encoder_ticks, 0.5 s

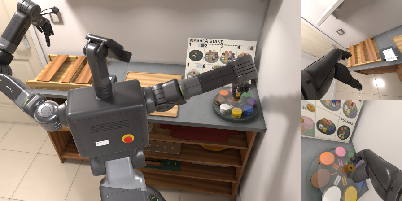R joints 28 117 -70 100 63 -31 81, 234 -710 109, 0 1 -100, 47 -88 -1, 22, tips 15 29 124, 24 65 125, 6 66 125, -10 43 56, -22 42 51. L joints 112 45 -65 90 79 -102 41, 492 242 466, 1 0 -100, -100 2 -1, 96, tips 15 12 123, 21 -106 124, 4 -106 125, -13 -107 122, -28 -104 102. Torso joints 342. Base. Camera -759 -54 1053, 74 -12 -66, -20 -98 -5
2368,3382,1253,3183,2763,1698,2973,22,15,29,124,24,65,125,6,66,125,-10,43,56,-22,42,51,3318,2558,1307,3073,2944,883,2511,96,15,12,123,21,-106,124,4,-106,125,-13,-107,122,-28,-104,102,342,0,0,2048

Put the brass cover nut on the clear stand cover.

2376,3177,1475,3051,2801,1058,3440,8,17,53,115,22,54,121,6,52,120,-10,43,56,-21,41,52,3318,2558,1306,3073,2944,883,2511,96,15,12,123,21,-106,124,4,-106,125,-13,-107,122,-28,-104,102,342,0,0,2048
